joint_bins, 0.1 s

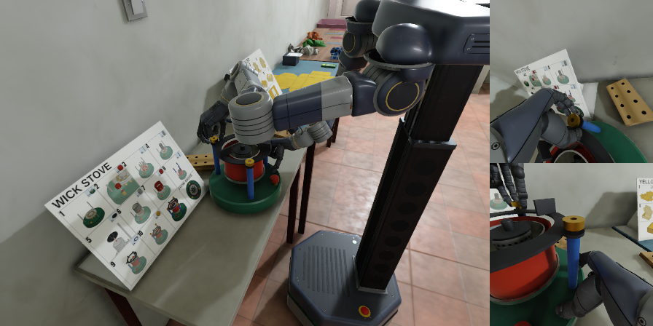R joints 59 21 -134 106 -38 -84 133, 378 -11 71, 44 41 -80, 74 -67 7, 76, tips 16 1 124, 23 92 126, 6 92 125, -10 41 66, -21 39 59. L joints 14 82 -91 85 45 -94 99, 549 52 211, 0 0 -100, -88 -48 0, 33, tips 15 -23 125, 23 -71 125, 6 -70 125, -10 -41 66, -22 -39 60. Torso joints 630. Base. Camera 265 827 700, 18 -78 -59, -98 -20 -4

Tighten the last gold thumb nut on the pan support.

128 128 128 128 128 128 128 201 128 128 128 128 128 128 128 128 128 128 128 128 128 128 128 128 128 128 128 128 128 128 87 128 128 128 128 128 128 128 128 128 128 128 128 128 128 128 128 128 128 128
